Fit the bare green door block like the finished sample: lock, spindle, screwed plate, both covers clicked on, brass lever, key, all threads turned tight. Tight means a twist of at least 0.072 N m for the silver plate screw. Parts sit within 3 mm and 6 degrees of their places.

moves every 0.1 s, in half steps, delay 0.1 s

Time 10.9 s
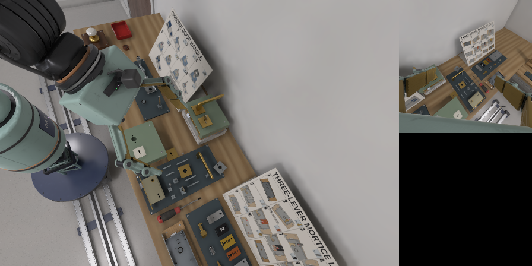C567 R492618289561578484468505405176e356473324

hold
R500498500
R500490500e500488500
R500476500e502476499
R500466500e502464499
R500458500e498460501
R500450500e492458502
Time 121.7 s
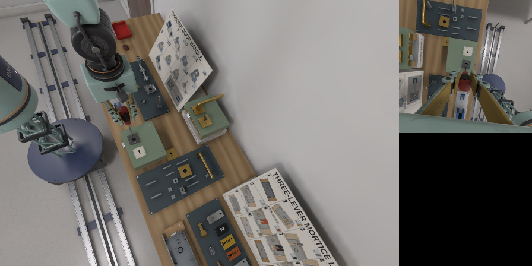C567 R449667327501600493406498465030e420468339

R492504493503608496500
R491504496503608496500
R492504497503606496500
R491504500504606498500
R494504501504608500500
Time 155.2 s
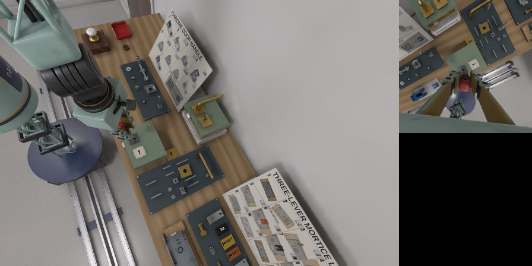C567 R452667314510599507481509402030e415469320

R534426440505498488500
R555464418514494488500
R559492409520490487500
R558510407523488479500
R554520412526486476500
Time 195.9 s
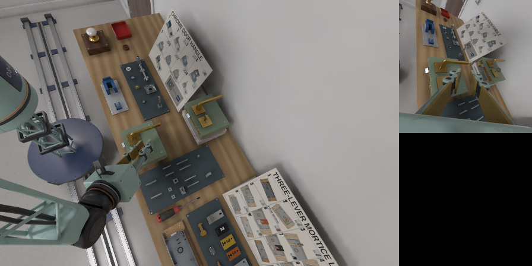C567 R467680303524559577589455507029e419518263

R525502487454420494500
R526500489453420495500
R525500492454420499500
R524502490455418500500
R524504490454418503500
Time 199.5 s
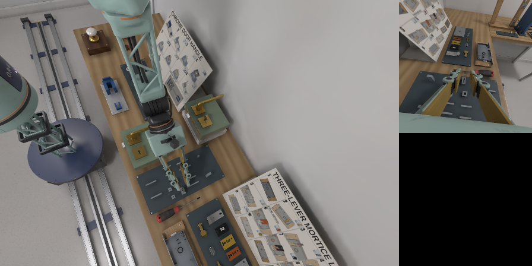C567 R503697273532569435410500456029e456522332

R504510494
R509526487
R509536482
R507534483
R504520489
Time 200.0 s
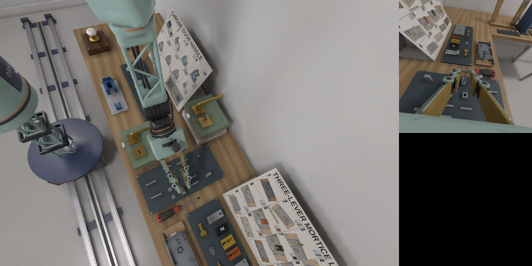C567 R504702271531569435410500457029e458527330

R501510497
hold
R500498500500498500471
hold
R500500500
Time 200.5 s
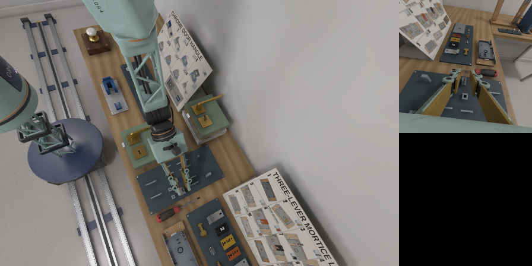C567 R505704269532569435410500456029e458530329

hold
hold
hold
hold
hold
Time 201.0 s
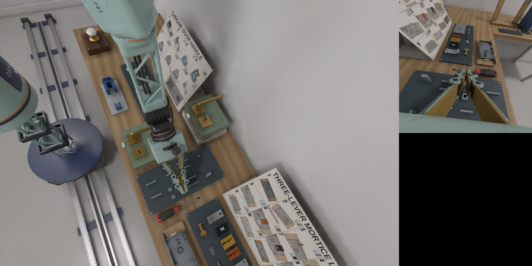C567 R505704269532569435410500456003e458530329

hold
hold
R502500499
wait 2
R502476499
R498452501
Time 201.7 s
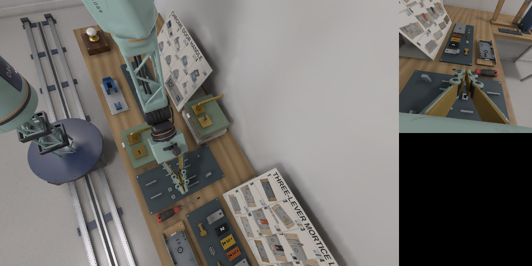C567 R505704269532569435410500456003e458530329

R476430519
R450426539497502499500
R428434557
R416450565496502500500
R413464571494502501500
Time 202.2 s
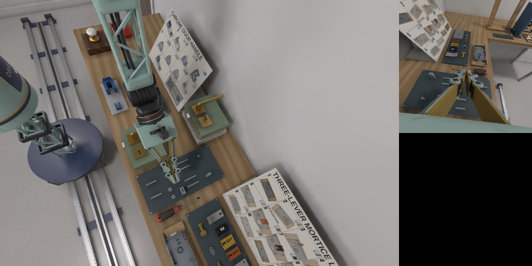C567 R493686279534568435411501455003e452512335

R411470572494504501500
R409478573494504501500
R407484574
R408494576496502502500
R413506571496504502500
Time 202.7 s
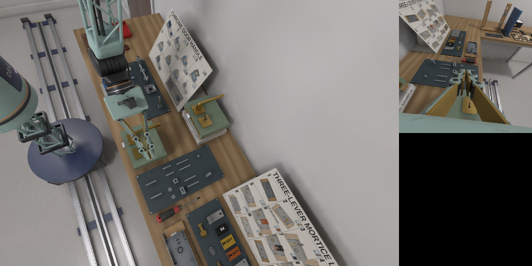C567 R469679299535565433411501455003e451506353

R435528553496504502500
R462544531
R484534513
R493512504
hold
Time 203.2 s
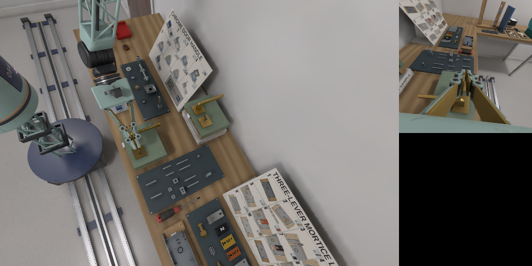C567 R456686309534564431410500456003e457517369

hold
hold
hold
R500502500
R500508500
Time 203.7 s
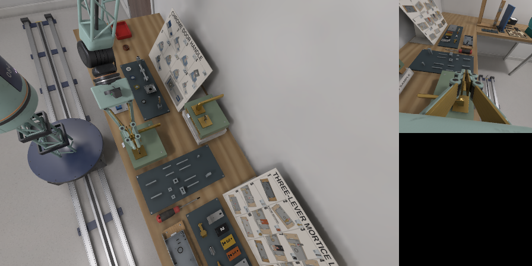C567 R456686309533565431410500456003e457516368

R500516500
R500522500
R500526500
R500526500
R500520500
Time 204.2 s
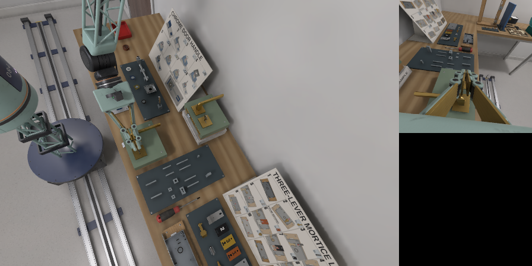C567 R456691309533564431410500456003e459522369

R498514501
hold
R500502500
hold
hold
R500508500
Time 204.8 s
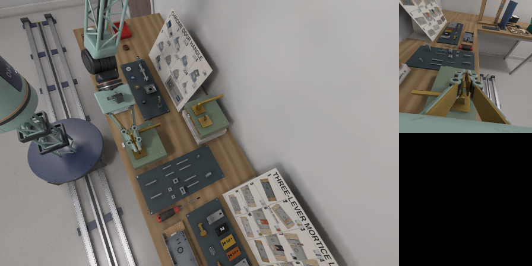C567 R456694309533565431410500456003e461526369

R500514500500500500512
R500512500
hold
hold
hold
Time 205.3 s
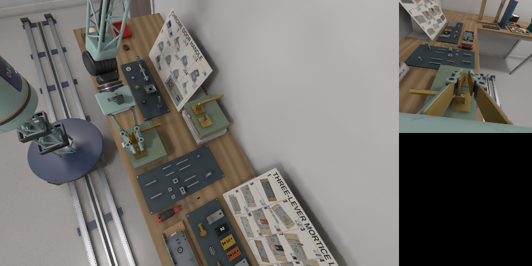C567 R456696309533564431410500456018e461528369

hold
hold
hold
R495472512
R489438523500500500540
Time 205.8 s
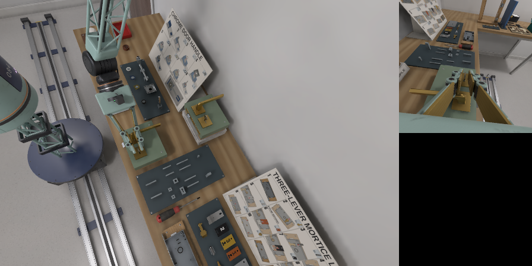C567 R456696309533565431410500456018e461528369

R483408533500500500540
R483398533500500500540
R486416530498502501538
R489444522498502501500
R496474513
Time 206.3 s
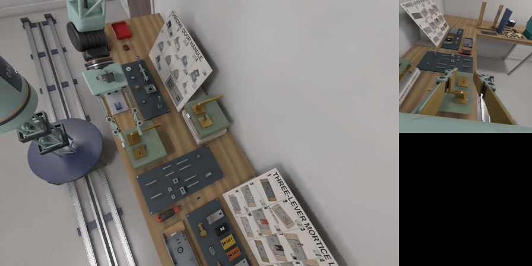C567 R452673317534565432410501456061e450504378

hold
hold
hold
hold
hold
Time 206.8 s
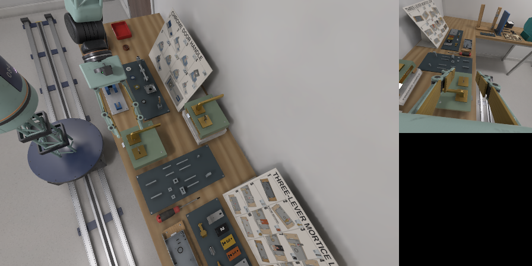C567 R452670319533564431410500456070e447500380

hold
hold
hold
hold
hold
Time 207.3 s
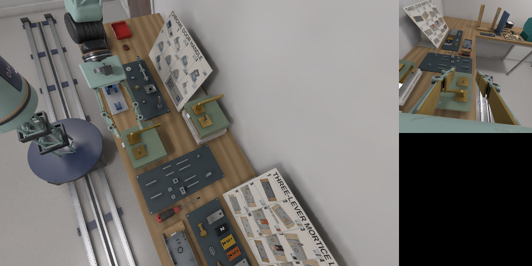C567 R452670319533564431410500456070e447500380

hold
hold
hold
hold
